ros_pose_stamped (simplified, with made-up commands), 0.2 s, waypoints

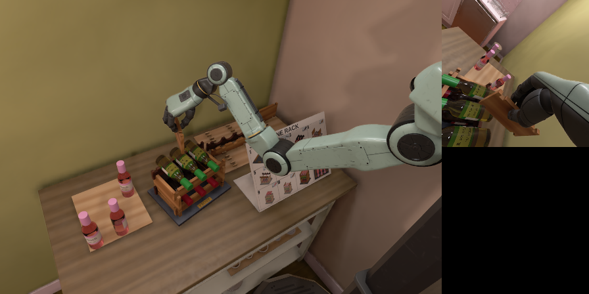R 580 460 304, 24 8 -97, -7 100 6, 6, tips 20 44 149, 31 69 150, 9 68 150, -14 52 68. Base. Camera -248 585 1012, 67 -24 -70, -29 -96 6
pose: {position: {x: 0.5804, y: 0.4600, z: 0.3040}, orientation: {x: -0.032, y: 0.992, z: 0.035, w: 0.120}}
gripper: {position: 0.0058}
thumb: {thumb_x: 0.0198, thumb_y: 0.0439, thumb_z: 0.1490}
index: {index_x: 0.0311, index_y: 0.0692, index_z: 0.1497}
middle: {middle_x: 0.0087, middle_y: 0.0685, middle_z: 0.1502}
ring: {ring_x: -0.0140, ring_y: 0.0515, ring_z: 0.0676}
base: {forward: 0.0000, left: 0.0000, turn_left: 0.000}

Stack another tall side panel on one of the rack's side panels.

pose: {position: {x: 0.4949, y: 0.5014, z: 0.3024}, orientation: {x: -0.146, y: 0.981, z: 0.052, w: 0.117}}
gripper: {position: 0.0000}
thumb: {thumb_x: 0.0223, thumb_y: 0.0689, thumb_z: 0.1392}
index: {index_x: 0.0290, index_y: 0.0583, index_z: 0.1458}
middle: {middle_x: 0.0072, middle_y: 0.0537, middle_z: 0.1431}
ring: {ring_x: -0.0140, ring_y: 0.0516, ring_z: 0.0676}
base: {forward: -0.0001, left: 0.0000, turn_left: -0.001}
